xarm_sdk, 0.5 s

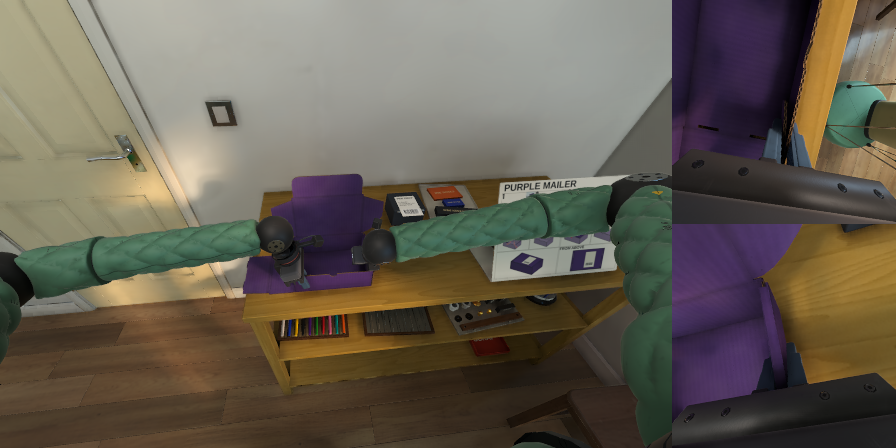R 654 -171 825, 52 -1 -85, -3 -100 0, 9. L 578 24 842, 0 -27 -96, -100 3 0, 8. Camera 145 -10 1463, 73 -9 -68, -12 -99 0
right.set_servo_cartesian([653.7, -171.0, 824.7, -179.8, -31.3, -1.7])
right.set_gripper_position(71)
left.set_servo_cartesian([578.5, 24.1, 842.1, -179.8, -15.5, -91.7])
left.set_gripper_position(64)

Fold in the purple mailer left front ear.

right.set_servo_cartesian([654.0, -170.7, 820.9, -179.8, -32.8, -1.4])
right.set_gripper_position(54)
left.set_servo_cartesian([577.8, 18.3, 841.8, -179.9, -16.0, -92.2])
left.set_gripper_position(47)
